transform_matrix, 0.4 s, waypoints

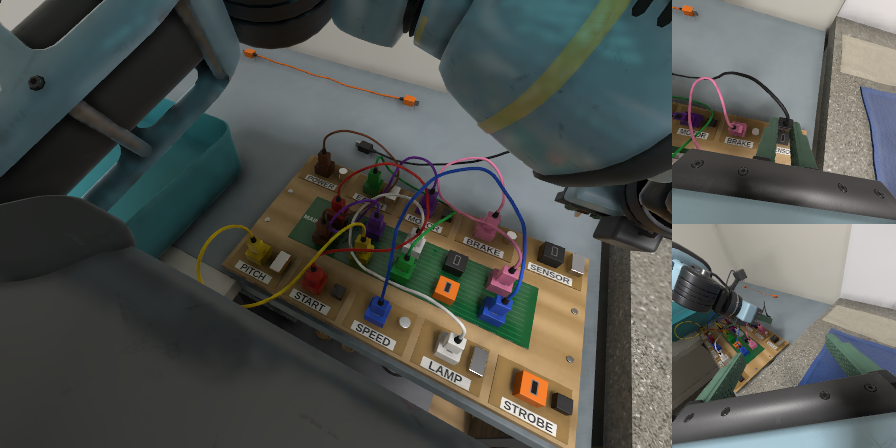R 413 -354 1100, 59 70 -40, 77 -64 1, 110. L 523 -119 982, 60 0 -80, 1 -100 0, 17. Base. Head 28 55. Camera 190 33 1263, 51 27 -82, 47 -88 0
right matrix: 0.252 0.769 0.588 0.413 0.313 -0.639 0.702 -0.354 0.916 0.008 -0.402 1.100; gripper: 0.110
left matrix: 0.796 0.008 0.605 0.523 0.007 -1.000 0.004 -0.119 0.605 0.001 -0.796 0.982; gripper: 0.017
base: 0.000 0.000 0.000
head: 0.489 0.961

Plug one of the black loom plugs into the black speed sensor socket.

right matrix: 0.251 0.769 0.588 0.413 0.313 -0.639 0.702 -0.353 0.916 0.008 -0.402 1.100
left matrix: 0.793 -0.011 0.609 0.507 -0.021 -1.000 0.009 -0.129 0.608 -0.020 -0.793 0.940; gripper: 0.000
